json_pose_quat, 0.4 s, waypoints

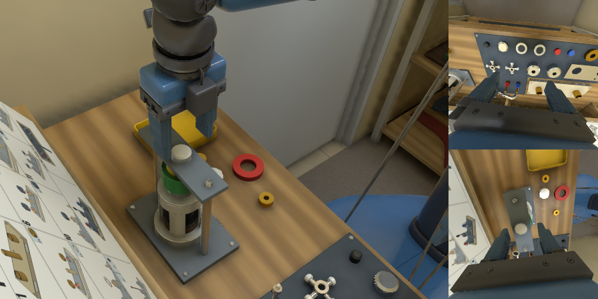R 681 -111 217, -1 0 -100, -99 -10 1, 58. L 467 222 184, 28 0 -96, 0 100 0, 94. Base. Camera 916 297 703, -41 -54 -73, -84 54 6
{"right": {"position": [0.681, -0.111, 0.217], "rotation": [0.003, 0.743, -0.670, -0.004], "gripper": 0.058}, "left": {"position": [0.467, 0.222, 0.184], "rotation": [0.139, 0.001, 0.990, 0.000], "gripper": 0.094}, "base": [0.000, 0.000, 0.000]}

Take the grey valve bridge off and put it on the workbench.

{"right": {"position": [0.686, -0.109, 0.188], "rotation": [0.000, 0.743, -0.670, -0.002]}, "left": {"position": [0.467, 0.221, 0.184]}}
